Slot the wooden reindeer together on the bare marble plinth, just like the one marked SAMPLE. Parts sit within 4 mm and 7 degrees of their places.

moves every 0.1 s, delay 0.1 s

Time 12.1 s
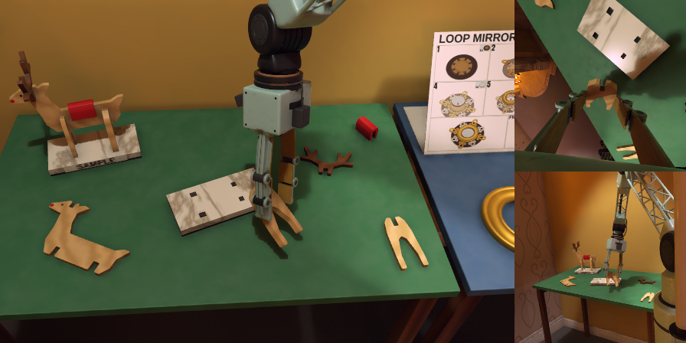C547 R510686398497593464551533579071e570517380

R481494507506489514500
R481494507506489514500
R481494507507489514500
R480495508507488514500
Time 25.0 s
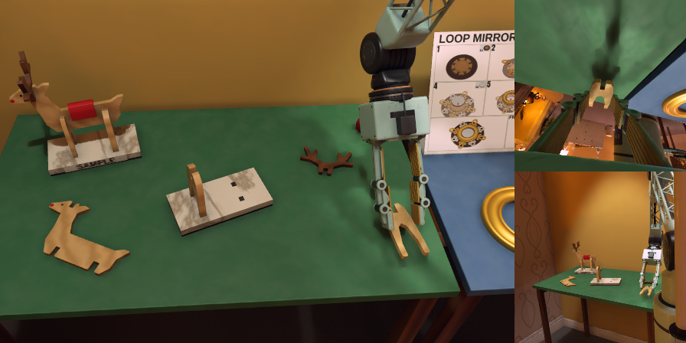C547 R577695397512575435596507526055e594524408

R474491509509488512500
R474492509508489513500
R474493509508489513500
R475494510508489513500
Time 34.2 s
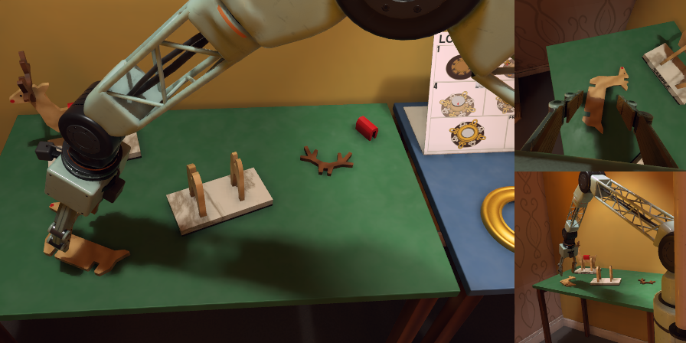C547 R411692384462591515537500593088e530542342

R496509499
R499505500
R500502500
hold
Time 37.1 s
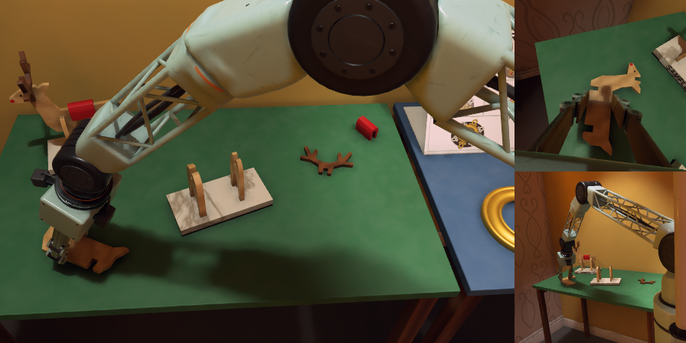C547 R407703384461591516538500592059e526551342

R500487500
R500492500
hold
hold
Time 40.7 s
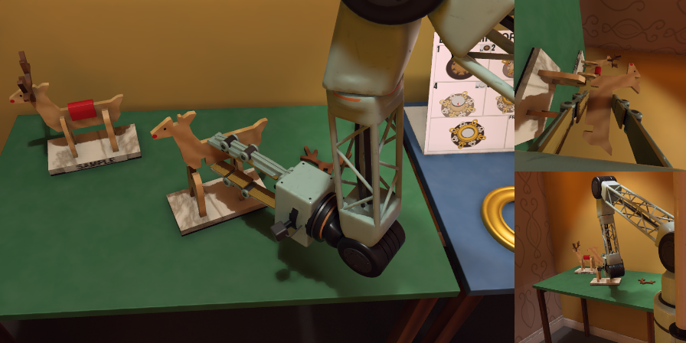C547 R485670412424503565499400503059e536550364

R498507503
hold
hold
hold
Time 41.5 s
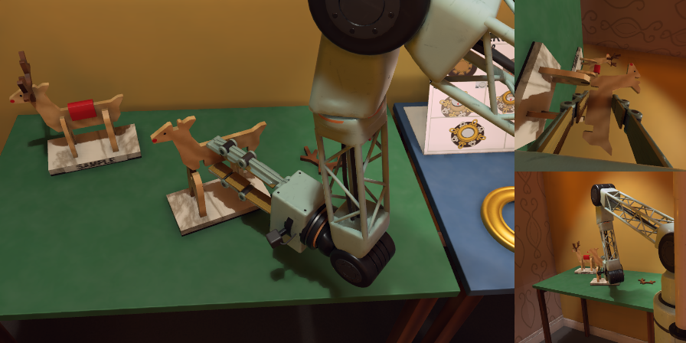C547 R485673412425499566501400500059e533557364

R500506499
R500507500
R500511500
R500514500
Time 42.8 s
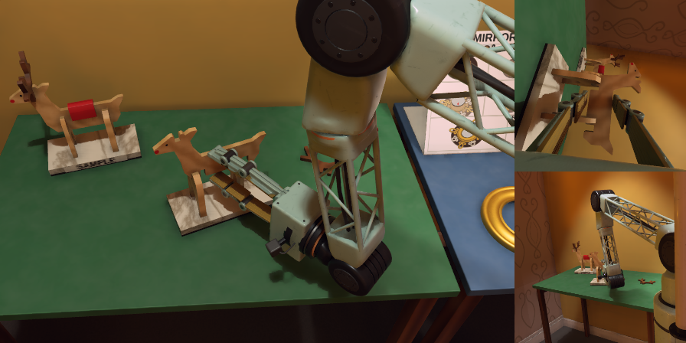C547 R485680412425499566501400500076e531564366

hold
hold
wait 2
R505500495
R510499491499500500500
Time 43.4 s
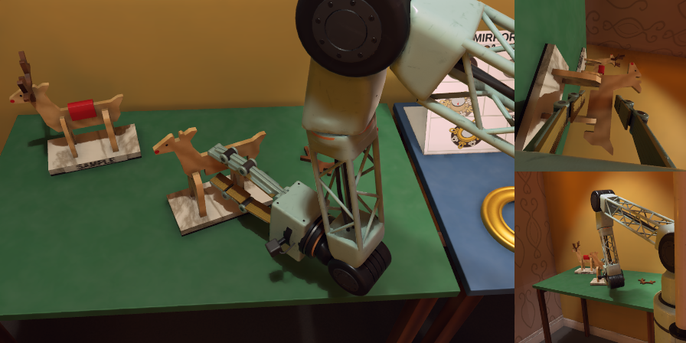C547 R485680412425499566501400500076e531564365

R512494489494497500500
R510489492489493499500
R506486497485491499500
R501487500483489499466
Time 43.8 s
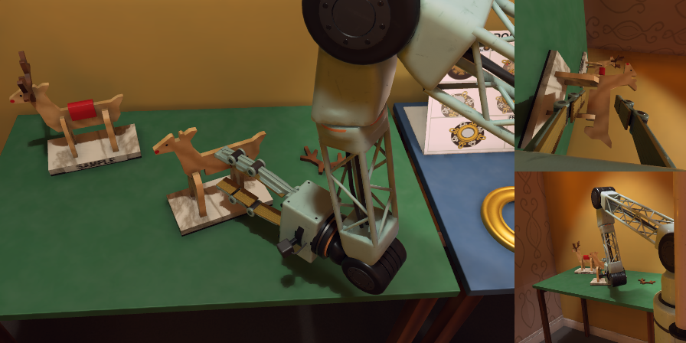C547 R489677408421506561500401511076e537553369

R499487503483489498500
R500486504482489497500
R500486504482490496500
R500487506481490496500
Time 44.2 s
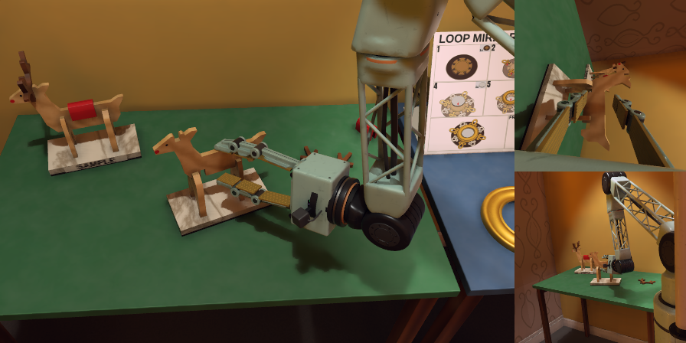C547 R489671409415521548496406534053e553534377

R499488506481490495500
R500488506481491494500
R501488506481492493500
R501488507481493493500
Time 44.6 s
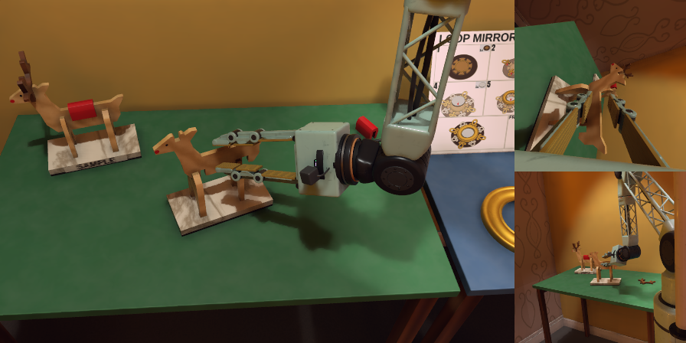C547 R488667411412535531487418556042e570517381

R501489507481493493500
R501490507482493492500
R502491508483495492500
R502492508483496492500
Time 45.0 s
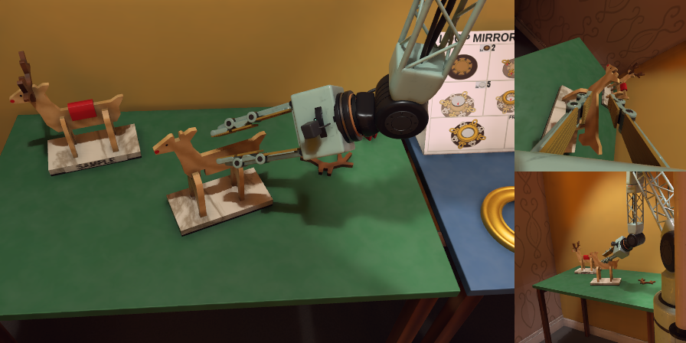C547 R489662414414548513476437574042e584506382

R501493507485496492500
R502494507486497492500
R502494505487498493500
R501496506488498493500
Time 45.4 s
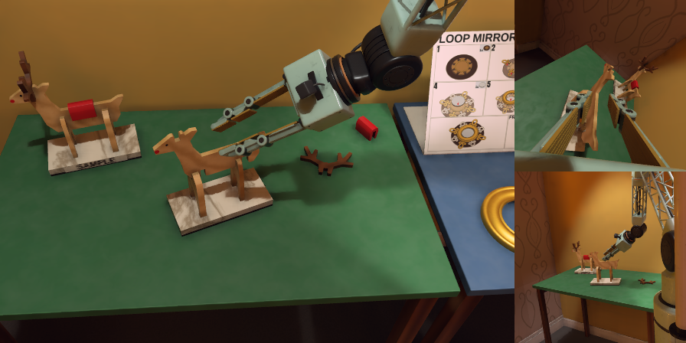C547 R489659417419558498467457584042e590502383

R501498506489498493500
R501498505489498493500
R502498504488499493500
R501499504488499492500
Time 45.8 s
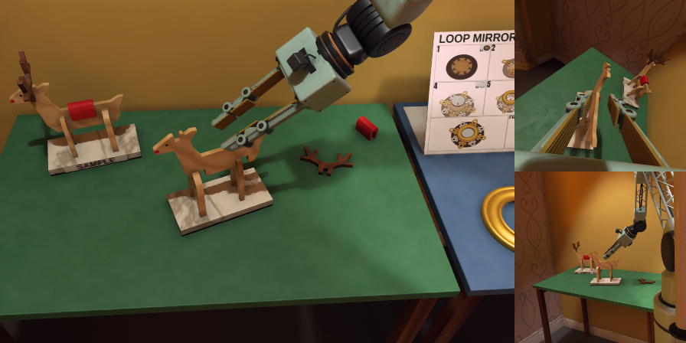C547 R490658419425565486462475589042e592502385

R501501504489499492500
R501503505490500493500
R500506503491500494500
R498508501493500495500
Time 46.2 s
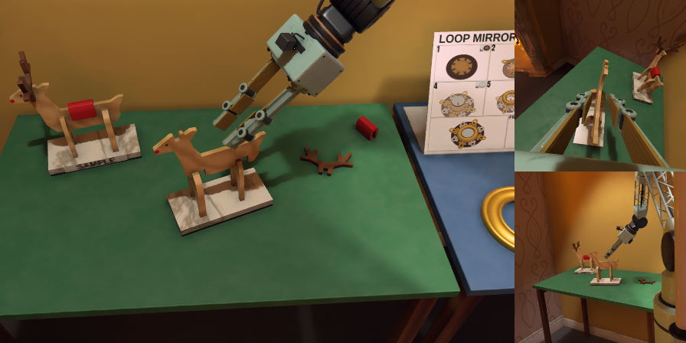C547 R490659421433570475460494591042e592506388

R498507500
R498504500
R500501500500500500500
hold
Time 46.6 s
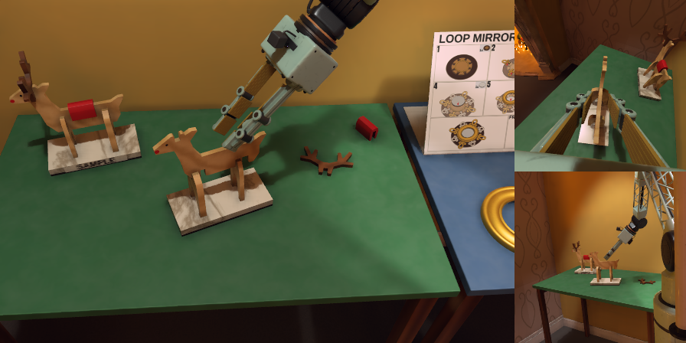C547 R489661421435571472460500591042e590508390

R500500500
hold
R500501500
R498506499
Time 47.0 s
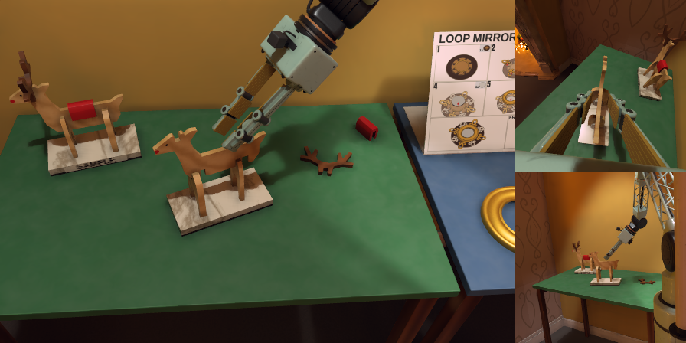C547 R489661421436571471460500591042e590508390

R495512498500499500500
R492518498
R492521498
R493518497
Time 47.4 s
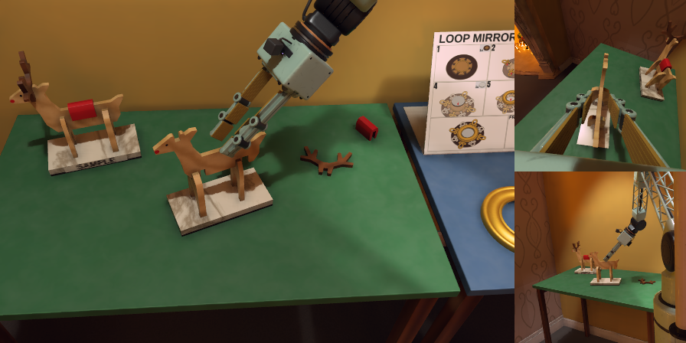C547 R487667420436571471458500591042e586513392

R494514497
R496510498
R498506499
hold
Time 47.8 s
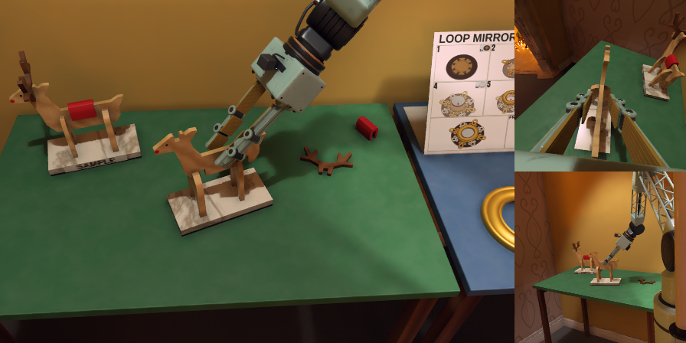C547 R485673419436571471458500591042e584516393

R500500500
hold
hold
R500500500500500500460
R500500500500500500460
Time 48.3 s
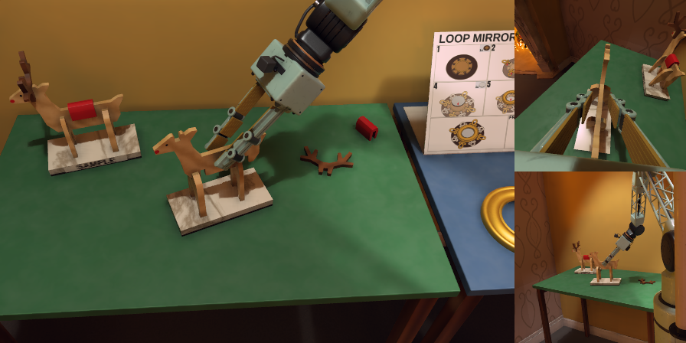C547 R485673419436571471459500591042e583516393

R500500500500500500460
R500500500500500500466
hold
hold
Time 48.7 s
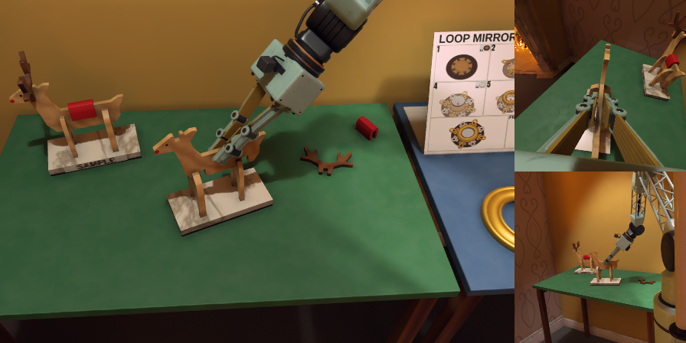C547 R485673419436571471459500591009e583516393

R500499500
R500496500
R500491500
R500484500
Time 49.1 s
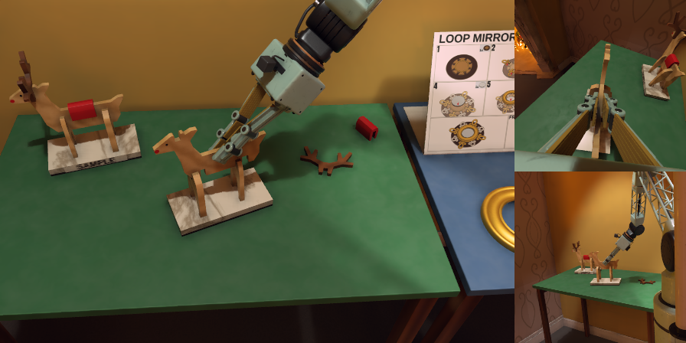C547 R485672419436571471459500591009e584515393

R500479500
R500480500
R500484500
R500491500
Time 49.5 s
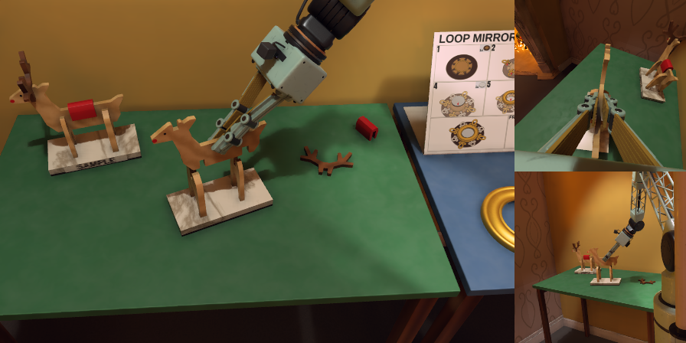C547 R485664419436571471459500591009e587510389

R500497500
hold
R500500500
R500499500500500501500
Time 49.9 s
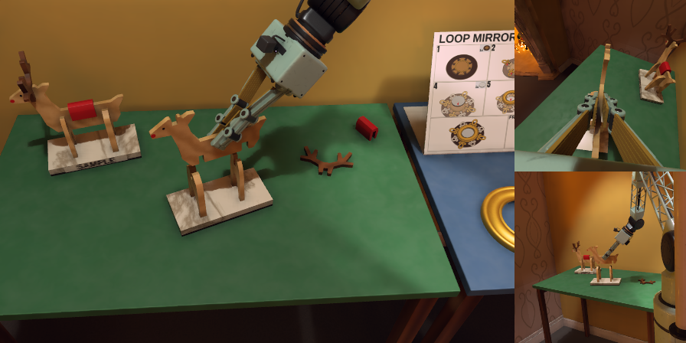C547 R485663419436571471459500591009e587510389

R500494500498503503500
R500489500495507505500
R499487499491512508500
R499490499489515509500
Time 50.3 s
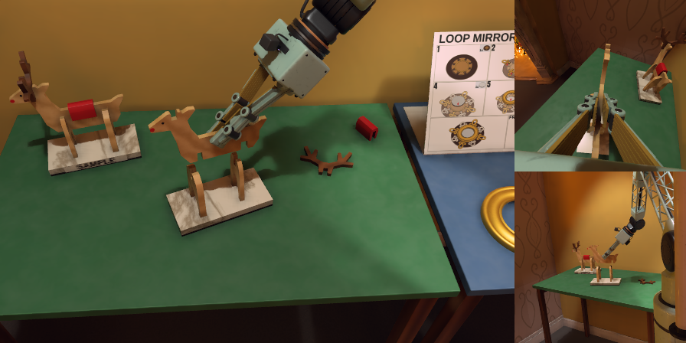C547 R485660419431566472465502594009e589508389

R498492500488518510500
R499493500489519511500
R499495500490519510500
R498496500491520509500
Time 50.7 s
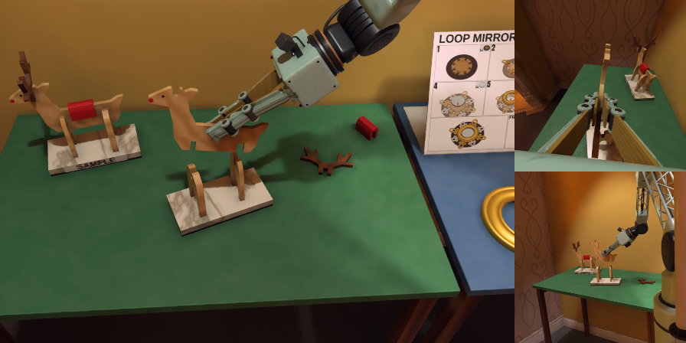C547 R484656419416552484490515598009e590508390

R498496500493521508500
R498497500495522507500
R499498500498522506500
R498498500500521505500
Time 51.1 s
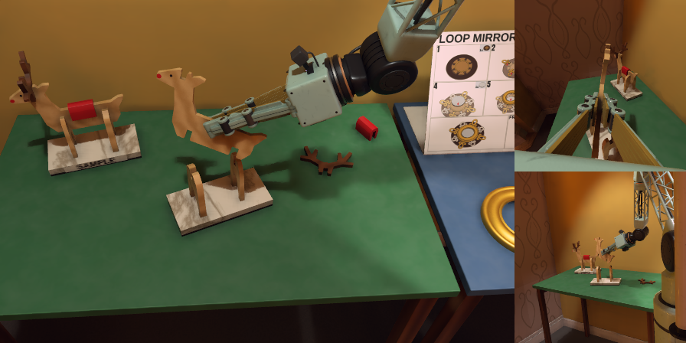C547 R483655419409541506518526595009e585508385

R497498500502521503500
R497499499504521502500
R498499499506522501500
R498499500508522500500
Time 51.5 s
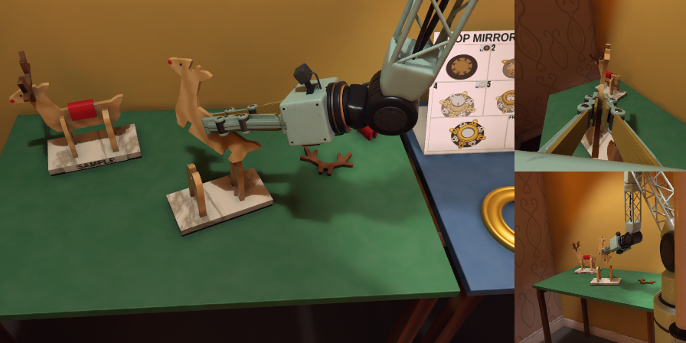C547 R483654420413537533543525587009e574508374

R498499499510522499500
R497500499511521498500
R498500498511522498500
R497501498512523498500
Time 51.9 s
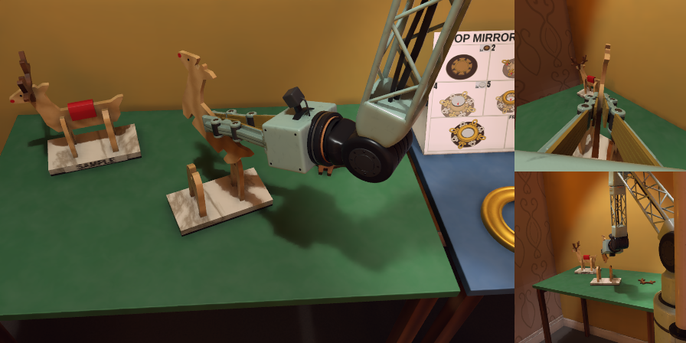C547 R483654420427532560566513574009e559511357

R497500498513524498500
R497500498513525499500
R497500497511524500500
R497501497510525500500
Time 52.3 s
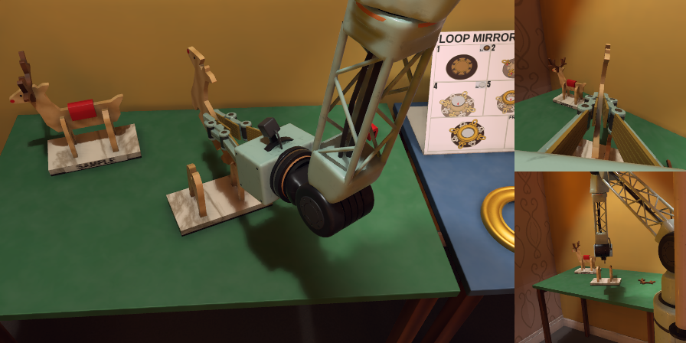C547 R483654420450522584586501551009e543521340

R497502498509525501500
R496502497507525502500
R497502498505524504500
R497502498503523505500
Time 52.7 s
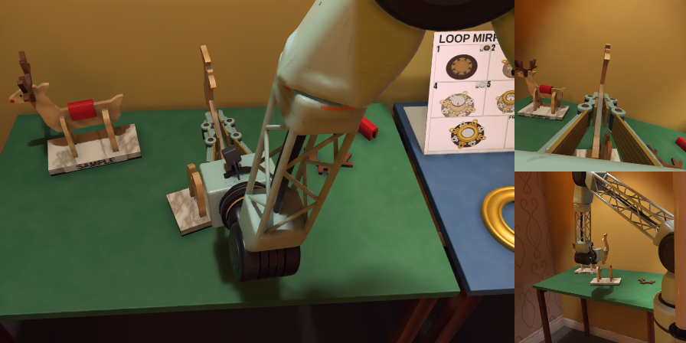C547 R483655420483512598598499518009e531534328

R497502498502523506500
R497502498500523507500
R497502499498522508500
R498502500496520509500
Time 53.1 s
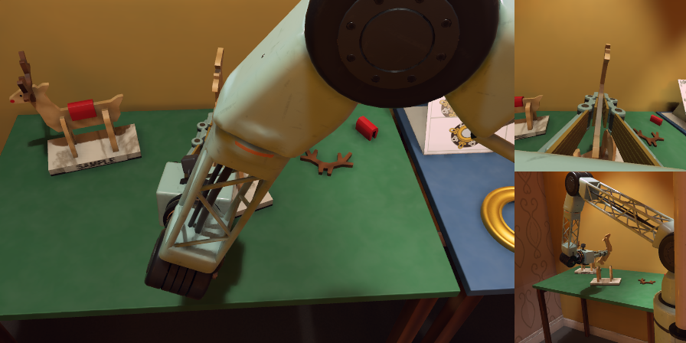C547 R482656419517511598598508482009e525545325

R499503500495519509500
R500503500494518509500
R500504500492519509500
R500504500490519509500
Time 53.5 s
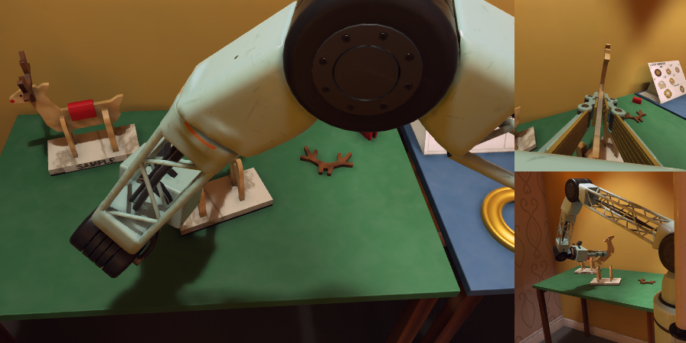C547 R482657419543523587587517453009e523550329

R499503500489518509500
R499503500488517510500
R500505500487517510500
R500506500486516510500
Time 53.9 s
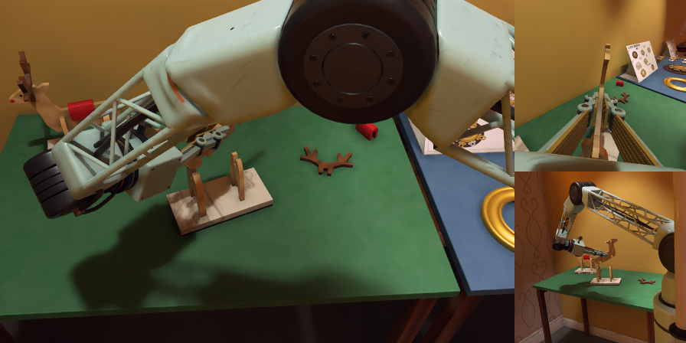C547 R482659418560544567568517429009e524553337

R500506500486515509500
R499506500485514509500
R499508501486513508500
R500509501488510506500
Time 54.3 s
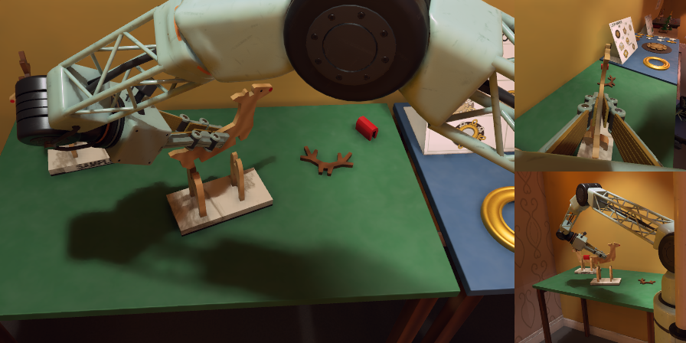C547 R481662417565563542549508413009e526556348

R501508501491507504500
R501506500495504502500
R501505500
R500502500
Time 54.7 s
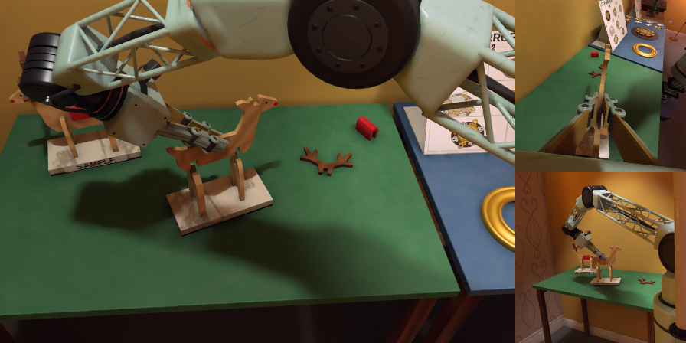C547 R481665418565571529540500408009e527558353

R500500500500500500500
hold
hold
hold
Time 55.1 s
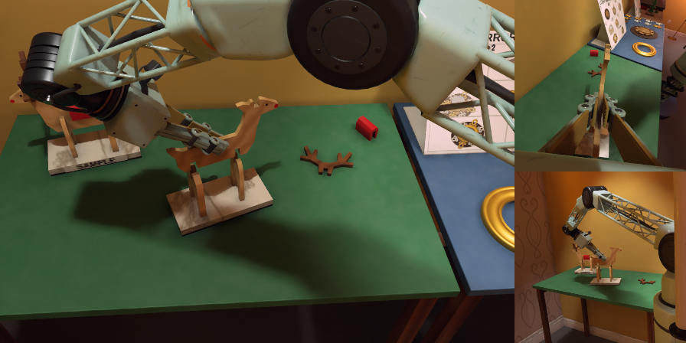C547 R481665418565571528540500408009e527558353

R500502501
R499503501499501500500
R499505500
R500505500
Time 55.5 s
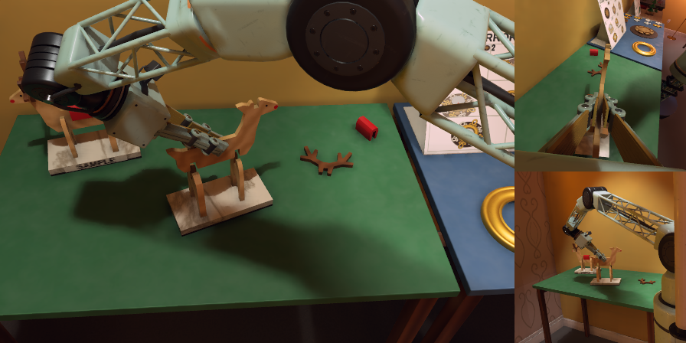C547 R481667418565571527539499408009e527560354

R500505500
R500506500
R500509500
R500512500
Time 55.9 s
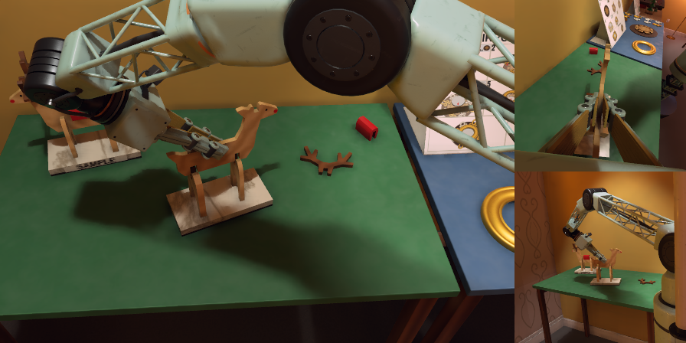C547 R481670418565571527539499408009e526562354

R500514500
R500515500
R500514500
R500513500
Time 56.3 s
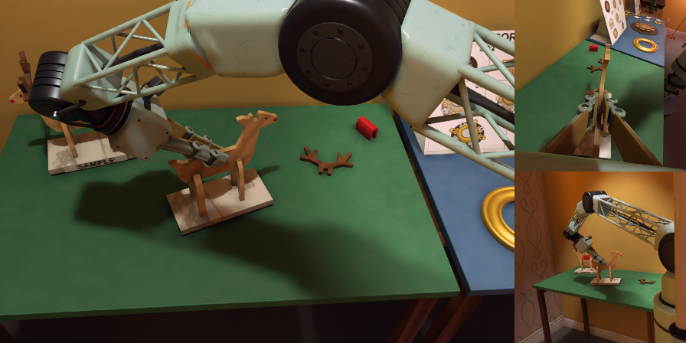C547 R481676418565571527539499408009e525566354

R500509500
R500506500
hold
R500501500
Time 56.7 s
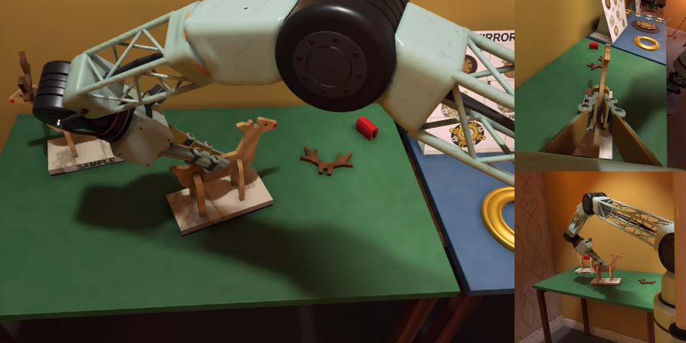C547 R481679418565571527539499408009e525567354

hold
hold
R500501500500500500517
hold
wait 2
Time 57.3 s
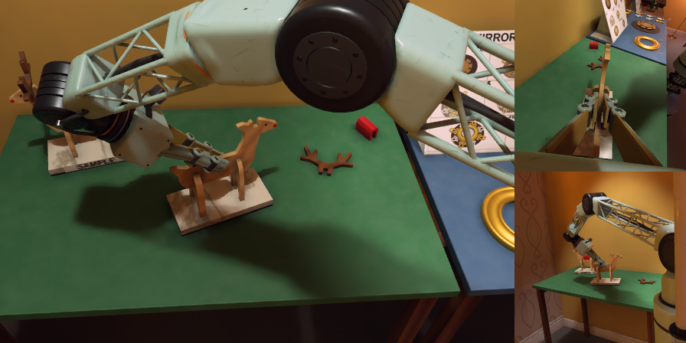C547 R481679418565571527540499408021e525567354

hold
hold
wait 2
R498493499
R495484498500500500530
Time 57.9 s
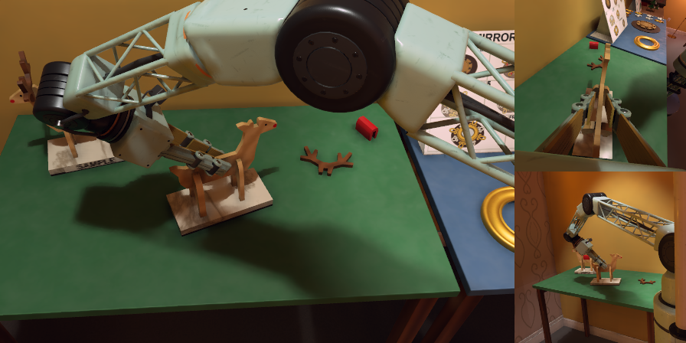C547 R481678418565571527539499408026e525567354

R495469498501498499500
R498458499503496498500
R510452502506493495500
R523455507508490493500
